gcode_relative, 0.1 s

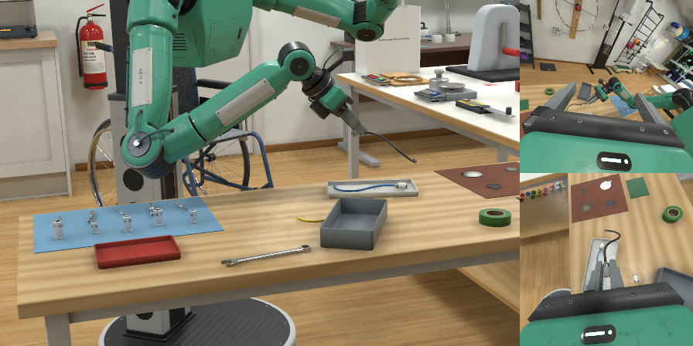R 562 -265 159, 53 41 -75, 60 -80 -1, 13. L 571 21 514, -1 -98 -21, -97 -5 24, 110. Camera 1033 -1977 540, -37 89 -26, 93 37 -4

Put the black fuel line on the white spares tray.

T1 G91 G1 X-7.4 Y11.0 Z-8.1 A-0.2 B0.3 C-3.8 S0.0
T2 G91 G1 X0.2 Y0.3 Z-0.1
